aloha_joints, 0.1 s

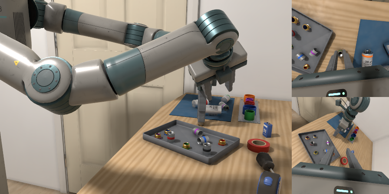R joints 64 15 -29 58 -100 88 -90, 803 -70 183, 10 76 -64, 88 23 42, 50. L joints 77 17 -79 58 -105 89 -135, 763 141 29, 0 0 -100, -8 100 0, 22. Torso joints 684. Camera 750 -861 376, -18 95 -27, 98 19 0
[1.335, 0.292, -1.385, 1.006, -1.826, 1.546, -2.362, 0.17, 1.122, 0.264, -0.502, 1.010, -1.745, 1.539, -1.574, 0.39, 0.684]

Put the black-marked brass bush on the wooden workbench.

[1.336, 0.290, -1.385, 1.003, -1.825, 1.546, -2.364, 0.39, 1.122, 0.264, -0.502, 1.008, -1.745, 1.539, -1.574, 0.39, 0.684]
